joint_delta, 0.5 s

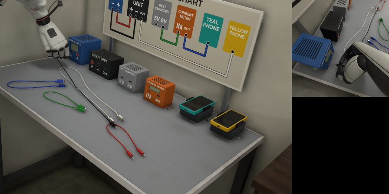R joints -59 54 58 -49 76 134, 555 622 45, 29 49 -82, 30 -86 -40, 0, tips 24 54 155, 26 79 157, 9 64 91, -14 61 81, -31 59 74. Torso joints 460. Base. Camera 128 -1012 674, 45 78 -44, 89 -44 14

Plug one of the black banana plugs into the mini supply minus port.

R513559398495536455500t501505498i501495498m500500498r500501498l500500499 B500500500
